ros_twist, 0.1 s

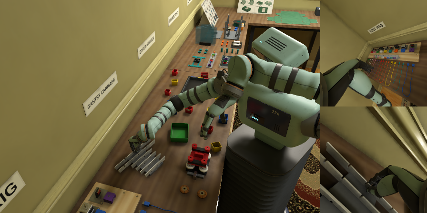R 485 -471 26, -1 1 -100, 14 -99 -1, 0, tips 13 34 105, 21 44 106, 5 45 105. L 468 -10 464, 0 0 -100, -100 0 0, 81, tips 13 10 103, 18 -89 104, 3 -90 105. Base. Camera 966 334 985, -51 -62 -59, -75 66 -4

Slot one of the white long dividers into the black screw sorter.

right_twist: {linear: {x: -0.002, y: -0.005, z: 0.002}, angular: {x: 0.00, y: 0.00, z: 0.00}}
right_gripper: {position: 0.000}
right_thumb: {thumb_x: 0.000, thumb_y: 0.000, thumb_z: 0.000}
right_index: {index_x: 0.000, index_y: 0.000, index_z: 0.000}
right_middle: {middle_x: 0.000, middle_y: 0.000, middle_z: 0.000}
left_twist: {linear: {x: 0.000, y: 0.000, z: 0.000}, angular: {x: 0.00, y: 0.00, z: 0.00}}
left_gripper: {position: 0.081}
left_thumb: {thumb_x: 0.000, thumb_y: 0.000, thumb_z: 0.000}
left_index: {index_x: 0.000, index_y: 0.000, index_z: 0.000}
left_middle: {middle_x: 0.000, middle_y: 0.000, middle_z: 0.000}
cmd_vel: {linear: {x: 0.000, y: 0.000}, angular: {z: 0.00}}
